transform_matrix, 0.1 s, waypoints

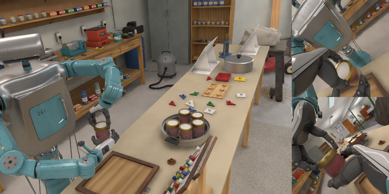R 459 35 168, -74 66 -8, 66 75 1, 81, tips 15 -2 124, 24 94 125, 7 93 125. L 452 38 226, 0 -1 -100, 99 14 0, 65, tips 10 -5 124, 25 -85 126, 8 -86 125. Base. Camera 1144 -660 818, -47 77 -44, 87 49 -8
right matrix: -0.067 0.664 -0.745 0.459 0.050 0.748 0.662 0.035 0.997 0.007 -0.083 0.168; gripper: 0.081; thumb: 0.015 -0.002 0.124; index: 0.024 0.094 0.125; middle: 0.007 0.093 0.125
left matrix: -0.143 0.990 0.001 0.452 0.990 0.143 -0.011 0.038 -0.011 -0.001 -1.000 0.226; gripper: 0.065; thumb: 0.010 -0.005 0.124; index: 0.025 -0.085 0.126; middle: 0.008 -0.086 0.125
base: 0.000 0.000 0.000

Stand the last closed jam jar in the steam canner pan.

right matrix: -0.067 0.664 -0.745 0.478 0.050 0.748 0.662 0.017 0.997 0.007 -0.083 0.171; gripper: 0.079; thumb: 0.015 0.000 0.124; middle: 0.007 0.094 0.125
left matrix: -0.142 0.990 0.004 0.451 0.990 0.142 -0.012 0.037 -0.012 0.002 -1.000 0.227; gripper: 0.050; thumb: 0.017 -0.041 0.119; index: 0.023 -0.068 0.125; middle: 0.005 -0.068 0.121
base: 0.000 -0.001 0.000
